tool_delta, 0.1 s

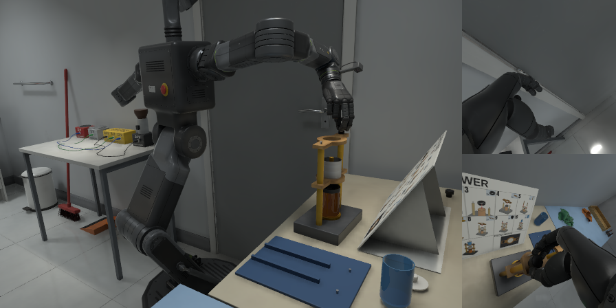R 330 197 979, 0 100 0, 10 0 -100, 21, tips 15 28 124, 24 63 126, 6 64 126, -10 43 56, -22 42 51. L -230 158 1835, 0 100 0, -70 0 -72, 70, tips 15 -4 124, 24 -89 126, 6 -90 126, -10 -40 66, -22 -39 59. Base. Camera 503, -1 27 96, 100 5 0

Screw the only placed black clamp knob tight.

R500500500500500486502t500499500i500501500m500502500r500499501l501499501 L500500500500500500501t500500500i500500500m500500500r500500499l500500500 B500500500
